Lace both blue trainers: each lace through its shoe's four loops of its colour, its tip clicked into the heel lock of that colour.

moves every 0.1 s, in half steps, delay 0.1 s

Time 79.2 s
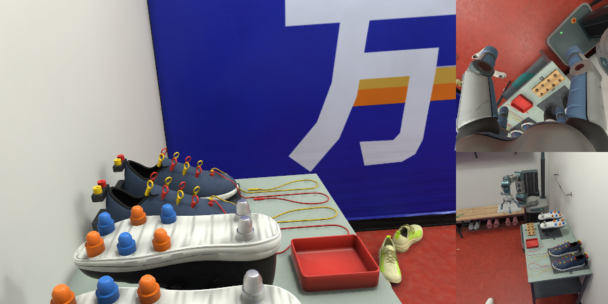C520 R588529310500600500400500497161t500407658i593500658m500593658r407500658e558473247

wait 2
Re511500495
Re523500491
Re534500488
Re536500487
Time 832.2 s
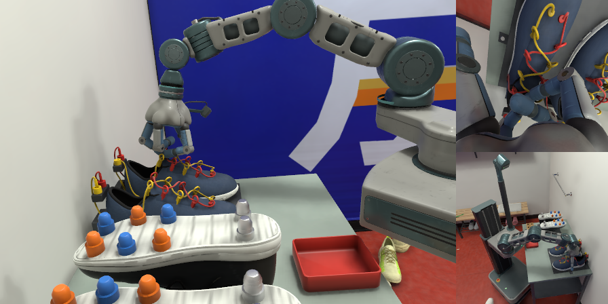C520 R454578454480597485468480408083t500374636i507500629m500476598r493500629e536498455

R503488504
R502490502
R502492502
Ri492500493
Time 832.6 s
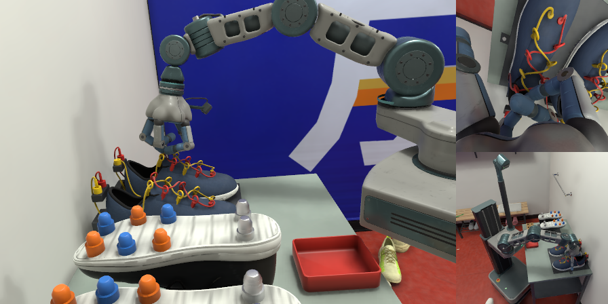C520 R455576455480597485468480408083t500374636i507500629m500476598r493500629e536497455

hold
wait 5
R501498504
R503496506500500502500
R507494511501500504500
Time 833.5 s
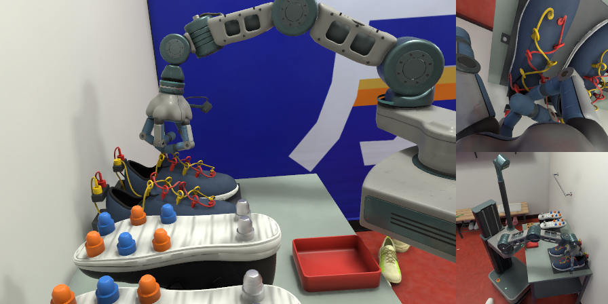C520 R455576456480597485468479408083t500374636i507500629m500476598r493500629e536497455

R510492515501500504500
R512492520501502504500
R512494520501502504500
R509494521501502504500
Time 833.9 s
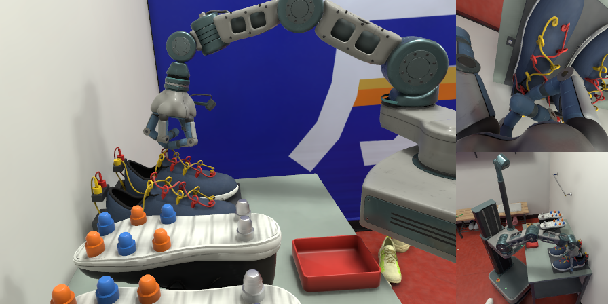C520 R457574459477596487467479408083t500374636i507500629m500476598r493500629e540495456

R509496521501500504500
R509500523
R509502521499502504500
R509504521497502504500e516508514
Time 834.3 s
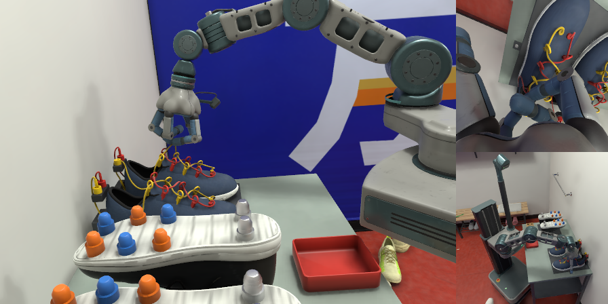C520 R458574464474596487468479408083t500374636i507500629m500476598r493500629e543494458

R511504522496502501500
R509506521496502501500
R507508521496504501500
R510510519496504501500
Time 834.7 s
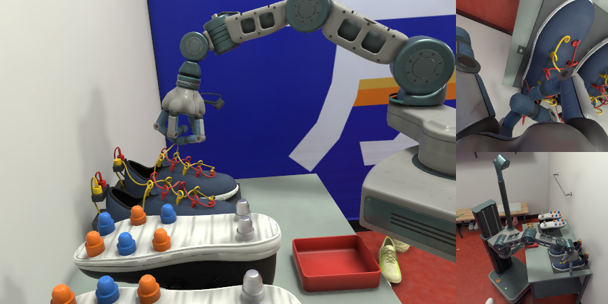C520 R460575468472595485466476409083t500374636i507500629m500476598r493500629e545496461

R510510517496506501500
R506508513496504501500
R503506508496502501500
R501504504
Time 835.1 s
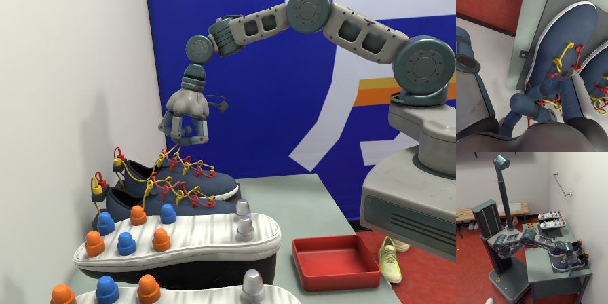C520 R462577472471594483464473411083t500374636i507500629m500476598r493500629e547496464

hold
hold
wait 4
R502502502502500500500
R502504502504500499500
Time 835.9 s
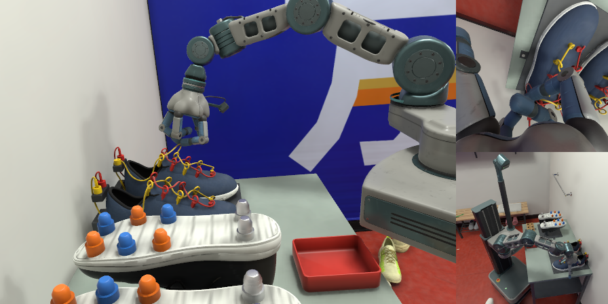C520 R462577472471594483464472411083t500374636i507500629m500476598r493500629e547497465

R503508504506500497500
R503510506508500497500
R503510506506500497500
R503506504504500499500
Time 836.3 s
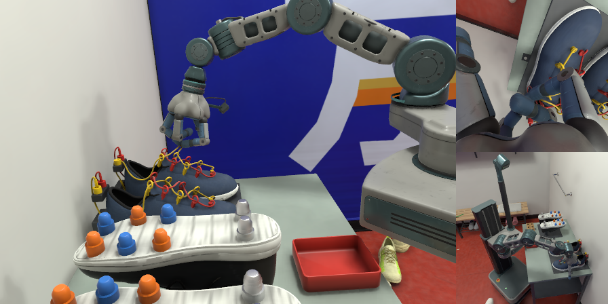C520 R463579473472595487463477410083t500374636i507500629m500476598r493500629e547497463

R502502502504500499500
hold
hold
hold
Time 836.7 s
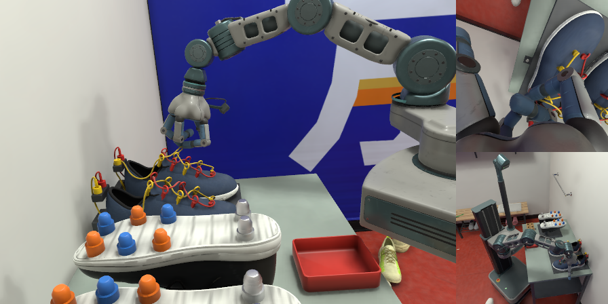C520 R463579473473596489463480409083t500374636i507500629m500476598r493500629e547497463

Rr505500501
Rr498500505
Rr490500508
Ri492500493r489500508
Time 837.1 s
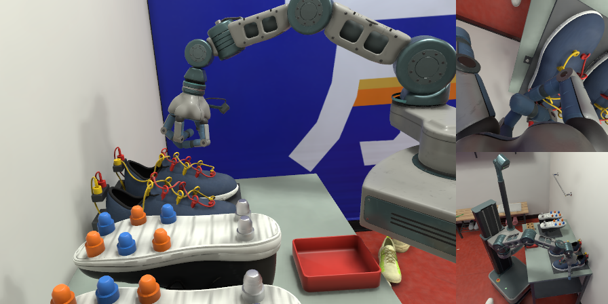C520 R463580474473596489463480409083t500374636i504500627m500476598r490500634e547497463

Ri493500494r489500507
Ri493500494r489500506
Ri494500494r488500506
Ri494500494r488500505
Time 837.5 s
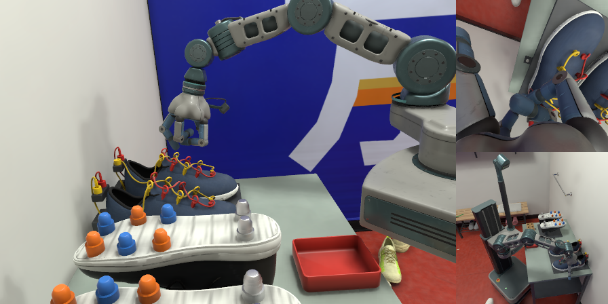C520 R463580474473596489463480409083t500374636i496500621m500476597r477500642e547497463

Ri494500493r490500505
Ri494500493r492500504
Ri494500493r494500504
Ri494500492r495500503
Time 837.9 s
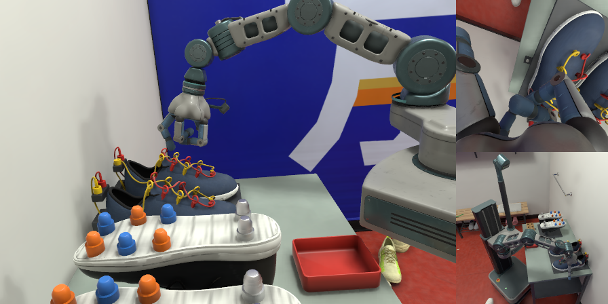C520 R463580474473596489463480409083t500374636i494500620m500476595r465500648e547497463

Ri494500492r495500503
R502500500i494500492r495500503
R506498501i494500491r495500503
R510492503i494500491m500501504r495500503
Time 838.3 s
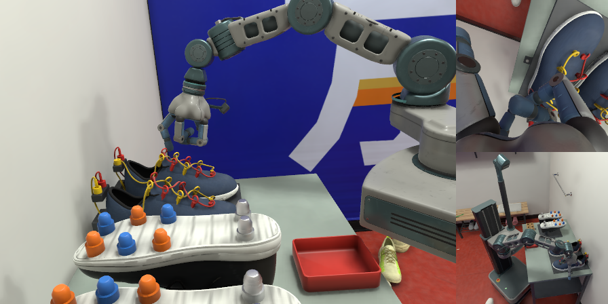C520 R463580474473596489463480409083t500374636i492500620m500476594r460500652e547497463

R512484504i494500491r495500503
R508472501i494500491r495500502
R502462498i494500490r495500502
R493458489501502496500i494500490r495500502
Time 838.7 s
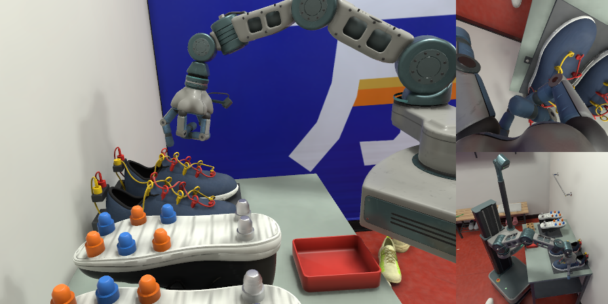C520 R465575474473596490463480409083t500374636i491500619m500476594r454500655e549495463

R485460478499502494500i494500490r496500502
R474464464499502492500r497500502
R471470458501502490500i494500490r498500501
R472480452501502490500
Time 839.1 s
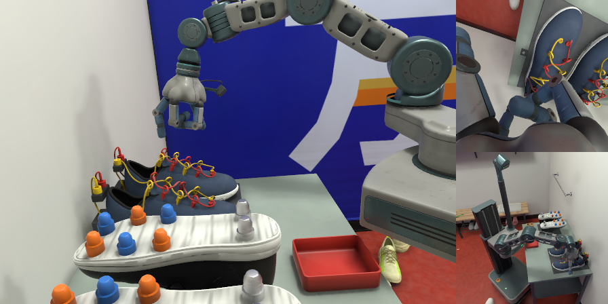C520 R462567469477597490461481410083t500374636i490500619m500476593r449500657e546492460

R474488450501504492500i494500489
R478498453501504492500
R480504455503504494500
R484506466503502496500
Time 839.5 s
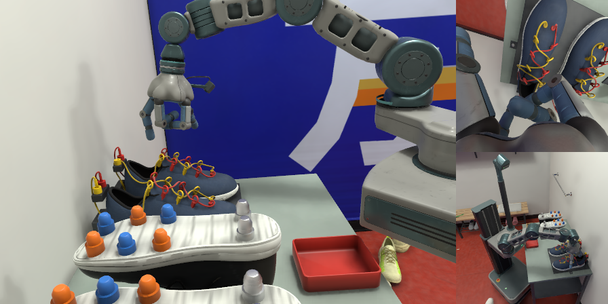C520 R457565458483598491457485411084t500374636i490500619m500476593r449500657e538492454

R491504477
Ri494500489
R499500496500500500500
hold
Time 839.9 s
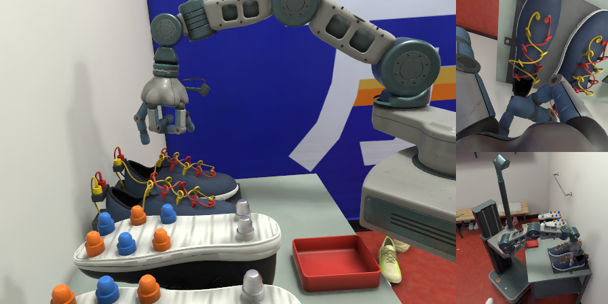C520 R455566454484598492456486411084t500374636i489500619m500476593r449500657e536492451

hold
Rt500517514i506500497m500511516r515500490
Rt500559531i531500507m500535529r531500467
Rt500599527m500539529
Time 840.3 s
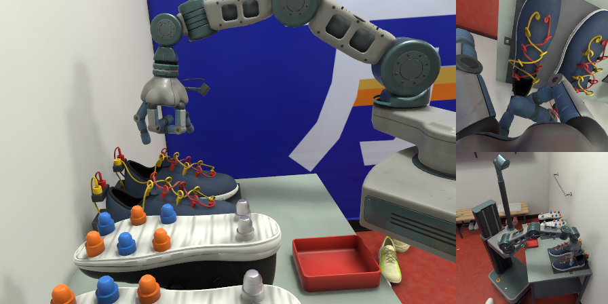C520 R455566454484598492456486411078t500383644i494500621m500480598r457500653e536492451

Rt500602507i519500502m500531521
Rt500563495i504500499m500516509
Rt500528493i503500498m500506502
Rt500511496i503500499m500506501r500500499
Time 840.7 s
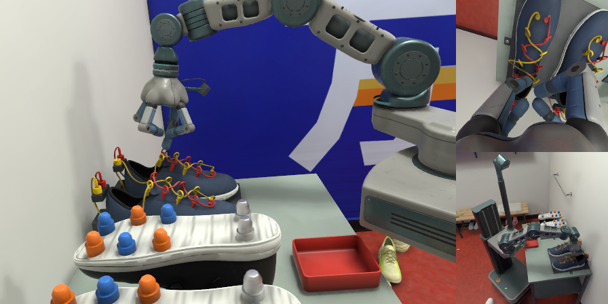C520 R455566454484598492456486411006t500490662i518500625m500515623r480500625e536492451

Rt500508497m500506501
hold
Rt500492501m500495502
Rt500492501m500495502
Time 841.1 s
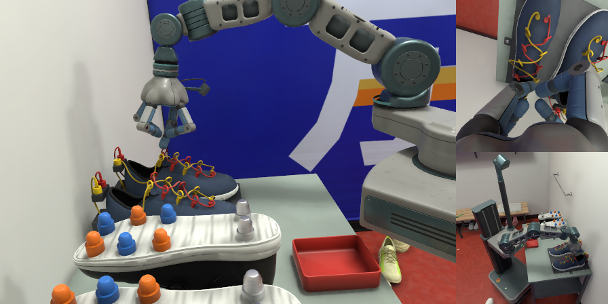C520 R455566454484598492456486411002t500499658i521500625m500520624r480500624e536492451

Rt500492501m500495502
Rt500476508m500495502
Rt500473508m500495501
Rt500473506m500495501
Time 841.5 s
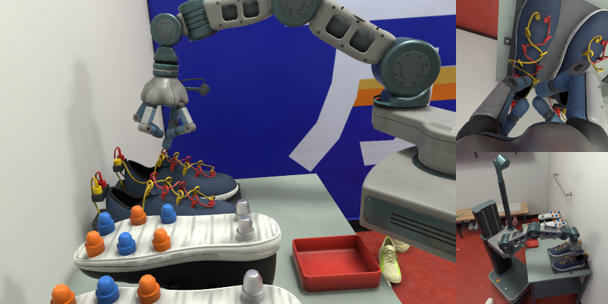C520 R455566454484598492456486411016t500479664i521500625m500514627r480500624e536492451

Rt500472503m500494500
Rt500472501m500494499
Rt500472498m500494498
Rt500479497m500493497
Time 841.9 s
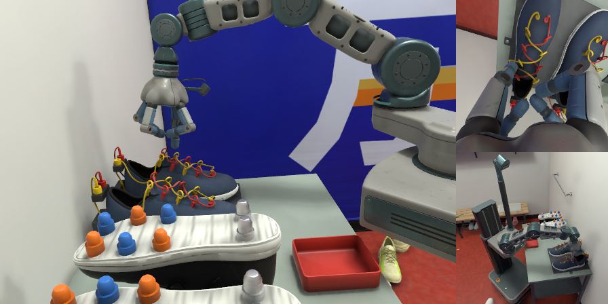C520 R455566454484598492456486411045t500443669i521500625m500507627r480500624e536492451

Rt500481496m500493496
Rt500480494m500493496
Rt500484494m500493495
Rt500492496m500494500
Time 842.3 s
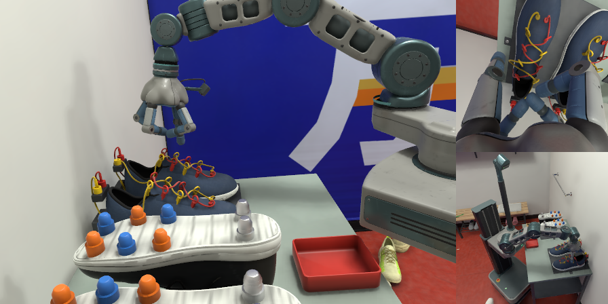C520 R455566454484598492456486411063t500417663i521500625m500499622r480500624e536492451

Rt500486493m500494495
Rt500480490m500494494
Rt500478488m500494492
Rt500481488m500494493
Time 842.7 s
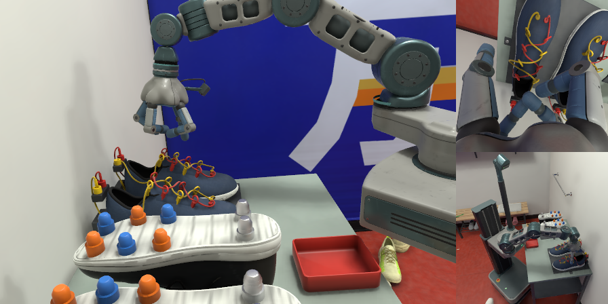C520 R455566454484598492456486411076t500397654i521500625m500492617r480500624e536492451

Rt500485488m500494494
Rt500487488m500495494
Rt500490491m500495494
Rt500494495m500495494
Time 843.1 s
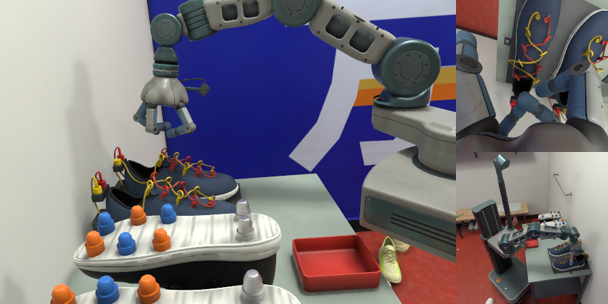C520 R455566454484598492456486411088t500378639i521500625m500485610r480500624e536492451

Rm500495494
Rm500495494
Rm500495493
hold
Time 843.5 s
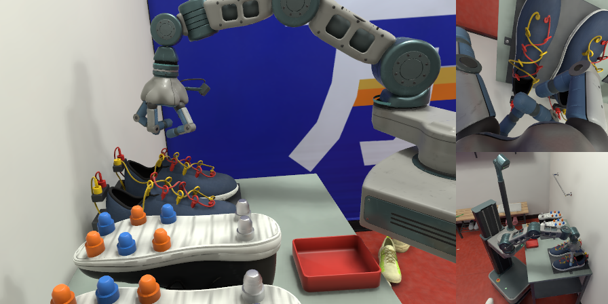C520 R455566454484598492456486411087t500374636i521500625m500479603r480500624e536492451

R502502500500502500500
R502508500496504497500
R500516500494508497500
R500526502490512497500
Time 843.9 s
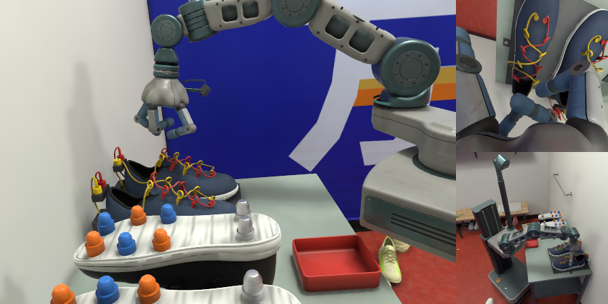C520 R455567454485598491454485412084t500374636i521500625m500476599r480500624e535492451

R502534500486516496500
R502534502486516496500
R500532500488514496500
R500526498492508499500
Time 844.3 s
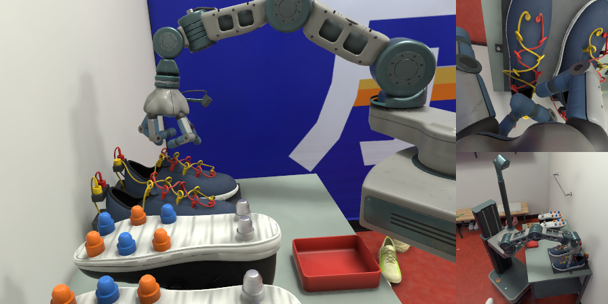C520 R455574454487598484445480419084t500374636i521500625m500476599r480500624e533495454

R500518498496504499500e499514506
R500514500
R498514498
R496510497
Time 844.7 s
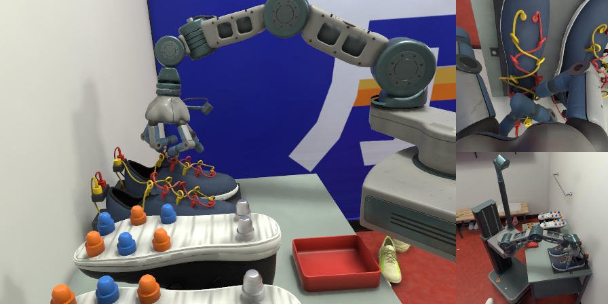C520 R455578454487597482442478422084t500374636i521500625m500476599r480500624e532497456

R498506498
hold
R500502500
hold
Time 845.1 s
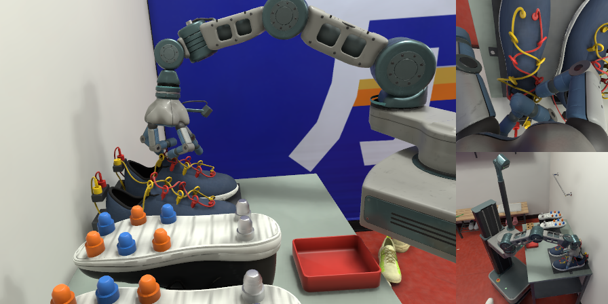C520 R455579453487597482442478422084t500374636i521500625m500476599r480500624e532498455

R500500500
Ri495500502r505500502
hold
Ri495500502r505500502
Ri495500502r505500502
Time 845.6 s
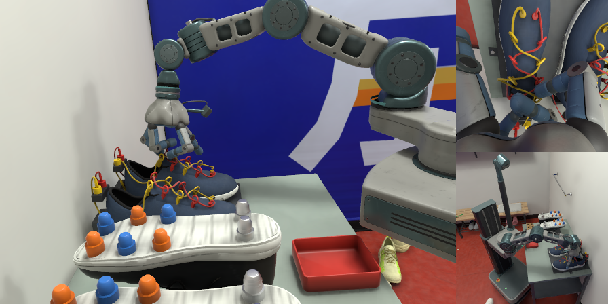C520 R455579453487597482442478422084t500374636i518500626m500476599r483500626e531498455

Ri495500502r505500502
Ri495500501r505500501
Ri494500500r506500500
Ri494500498r506500498
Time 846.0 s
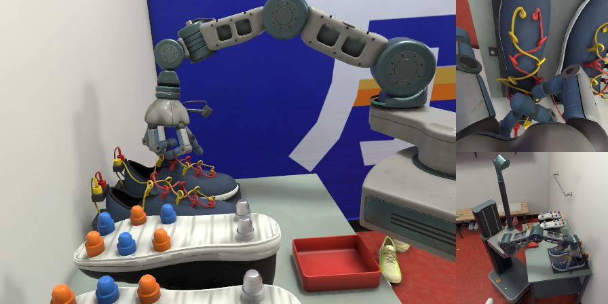C520 R455579453487597482442478422084t500374636i512500628m500476599r488500628e532498455

Ri493500497r507500497
Ri493500497r507500496
Ri493500496r507500496
Ri493500495r507500495
Ri492500494
Rr508500494
R500498500
R502494502
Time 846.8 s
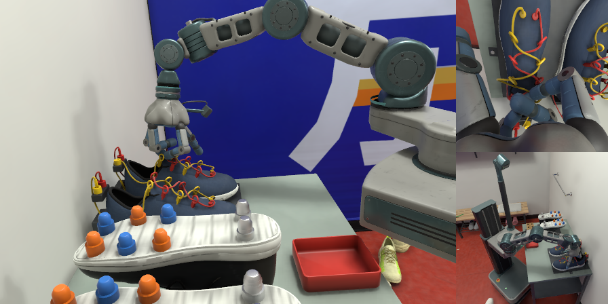C520 R455579453487597482442478422084t500374636i507500629m500476599r492500629e532498455

R501490504
R503490504r508500493
R502490502
R502492502
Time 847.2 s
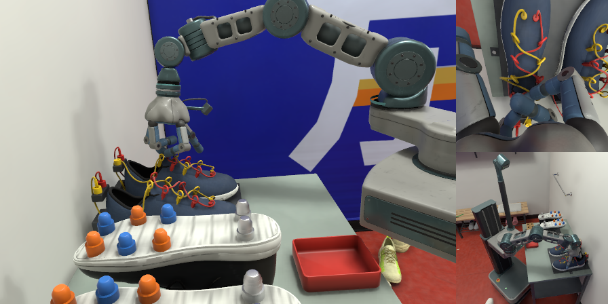C520 R455578454487597482442478422084t500374636i508500630m500476599r493500630e532497456

hold
hold
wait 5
R502498502502498502500
R501496506502496502500
